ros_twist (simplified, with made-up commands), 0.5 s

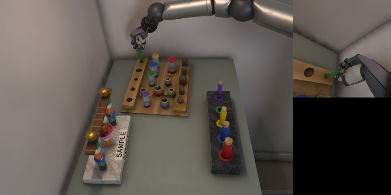R 628 -496 103, 0 0 -100, 82 -58 0, 9, tips 13 28 104, 20 50 105, 5 50 105, -8 34 52. Base. Camera 498 424 687, 10 -72 -68, -99 -5 -10

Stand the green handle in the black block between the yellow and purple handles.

twist: {linear: {x: -0.074, y: 0.081, z: 0.151}, angular: {x: -0.01, y: 0.01, z: 0.42}}
gripper: {position: 0.000}
thumb: {thumb_x: 0.000, thumb_y: 0.000, thumb_z: 0.000}
index: {index_x: 0.000, index_y: 0.000, index_z: 0.000}
middle: {middle_x: 0.000, middle_y: 0.000, middle_z: 0.000}
ring: {ring_x: 0.000, ring_y: 0.002, ring_z: -0.006}
cmd_vel: {linear: {x: 0.000, y: 0.000}, angular: {z: 0.000}}
